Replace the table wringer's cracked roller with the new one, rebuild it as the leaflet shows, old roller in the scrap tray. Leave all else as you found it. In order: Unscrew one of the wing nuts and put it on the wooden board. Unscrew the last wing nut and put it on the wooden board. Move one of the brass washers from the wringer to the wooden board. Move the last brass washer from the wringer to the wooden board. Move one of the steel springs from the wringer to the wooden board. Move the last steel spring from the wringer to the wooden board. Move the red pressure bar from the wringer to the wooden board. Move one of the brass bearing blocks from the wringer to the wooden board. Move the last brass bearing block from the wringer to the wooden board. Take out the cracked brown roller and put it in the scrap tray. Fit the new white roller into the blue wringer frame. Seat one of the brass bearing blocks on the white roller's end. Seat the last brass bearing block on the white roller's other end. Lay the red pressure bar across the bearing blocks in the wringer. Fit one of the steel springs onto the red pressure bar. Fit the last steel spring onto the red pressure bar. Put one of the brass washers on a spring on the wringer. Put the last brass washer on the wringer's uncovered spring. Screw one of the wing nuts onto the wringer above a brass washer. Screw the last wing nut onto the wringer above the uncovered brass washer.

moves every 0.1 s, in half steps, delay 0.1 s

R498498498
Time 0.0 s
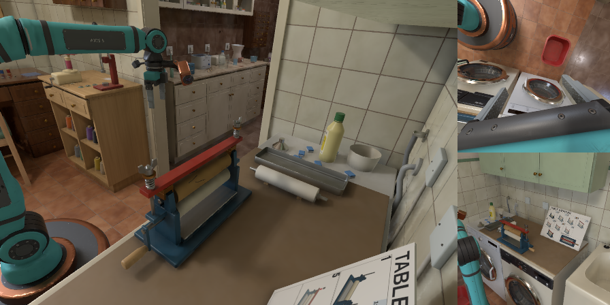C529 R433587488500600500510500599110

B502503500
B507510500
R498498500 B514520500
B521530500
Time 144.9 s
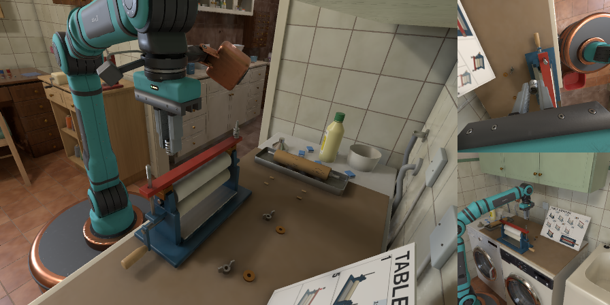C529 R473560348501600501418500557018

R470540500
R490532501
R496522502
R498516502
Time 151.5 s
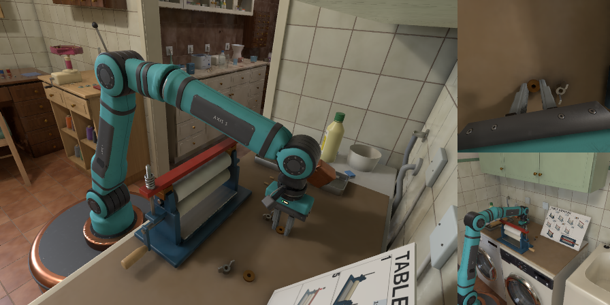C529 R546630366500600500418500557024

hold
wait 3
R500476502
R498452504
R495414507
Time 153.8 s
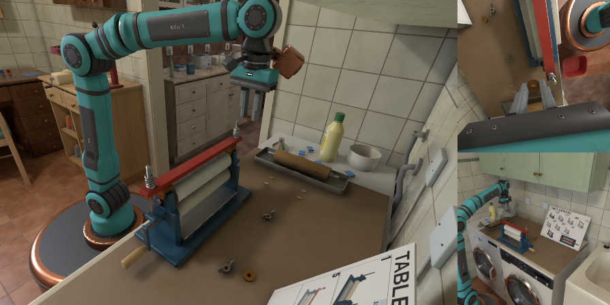C529 R516563406500600499418500557024

R468534553
R485536522
R495530507
R496520502
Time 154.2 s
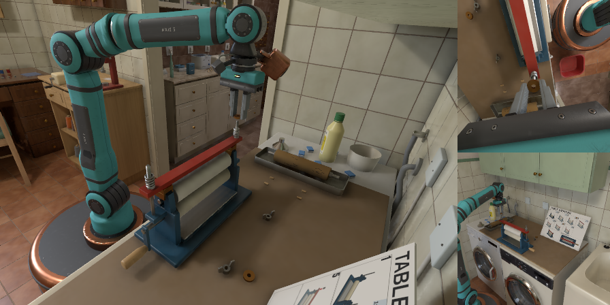C529 R512568412500600500418500557024

R496514502
hold
R498504502
hold
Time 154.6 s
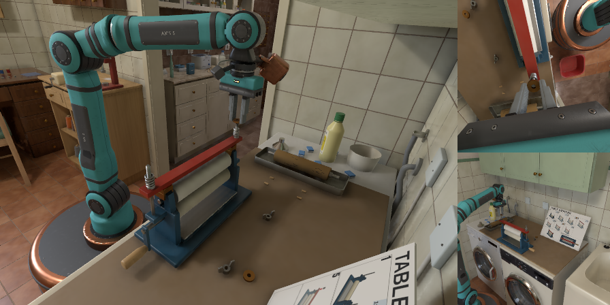C529 R512571412500600500418500557024

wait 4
R498498500
hold
hold
R498510500
R498522500
R498528500
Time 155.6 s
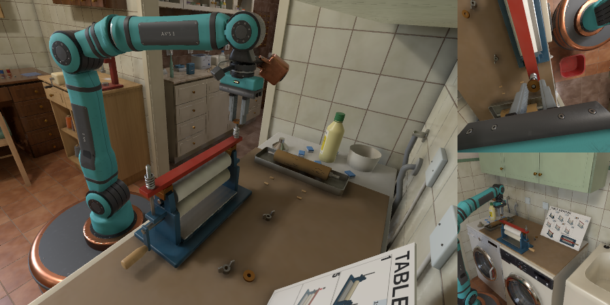C529 R512572412500600500418500557024

R496526500
hold
R498506502
hold
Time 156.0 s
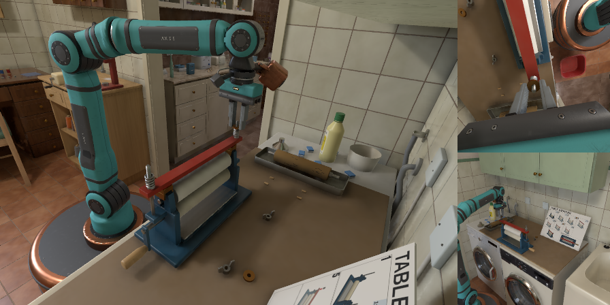C529 R512576412500600500418500557024

hold
hold
hold
R498500500500500498518
hold
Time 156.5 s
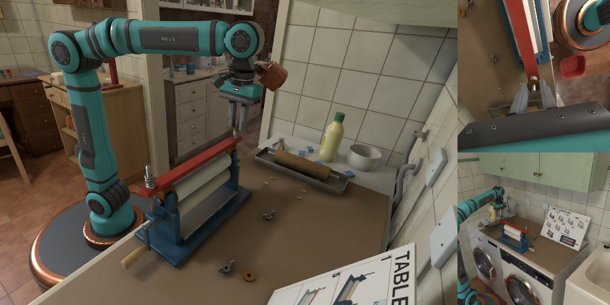C529 R512576412500600500418500557032

hold
hold
R498486502
R498466502
R498448484
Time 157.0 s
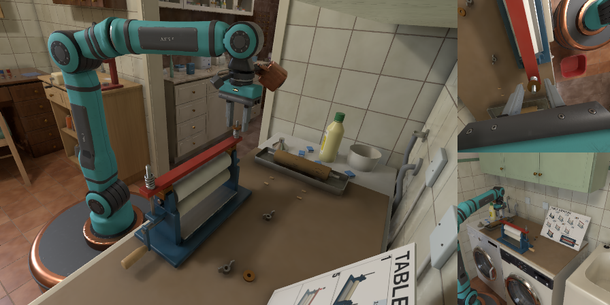C529 R512575412500600500418500557042

R497440453
R498448417
R499466387
R497484367
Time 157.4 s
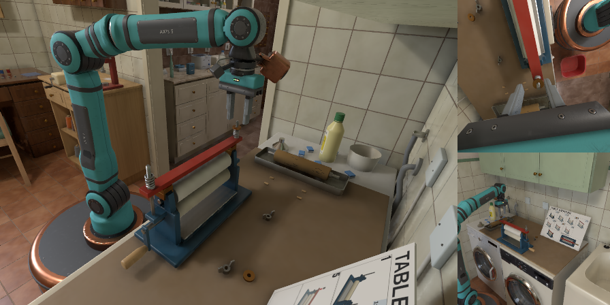C529 R512567404501600500418500557042

R499496357
R499506357
R500520359
R503542367
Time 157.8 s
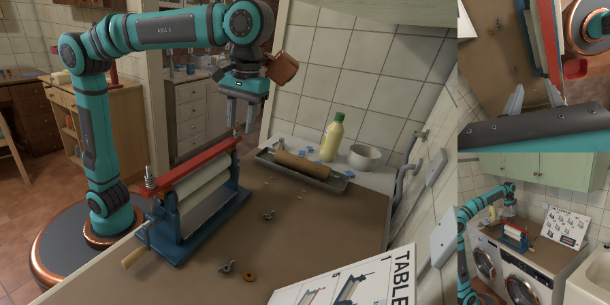C529 R513566383501600501418500557042

R508566378
R511588391
R514602401
R515608409
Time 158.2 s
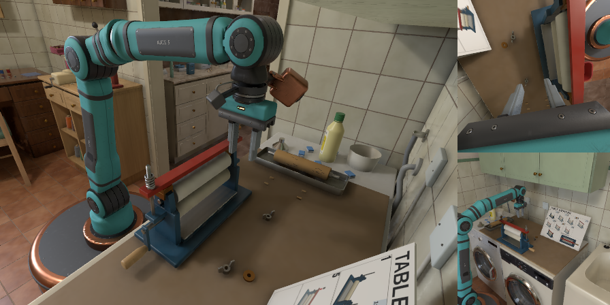C529 R515577363500600501418500557042

R516610413
R516612413
R516612415
R516614415
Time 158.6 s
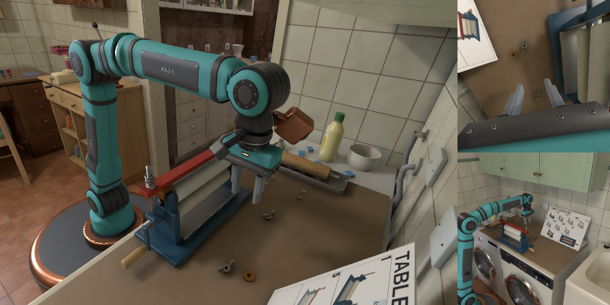C529 R518594349500600501418500557042

R516612415
R515602423
R511582437
R507556457
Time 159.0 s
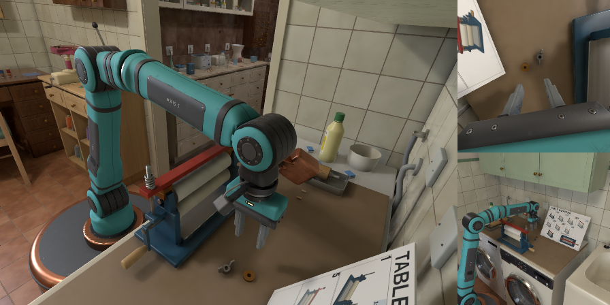C529 R521614335500600501418500557042

hold
hold
R498500500
hold
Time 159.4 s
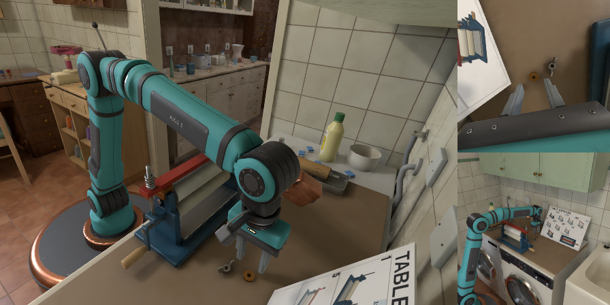C529 R521618332500600500418500557042

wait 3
R500496502
hold
hold
R500510502
R498526504
R500546504
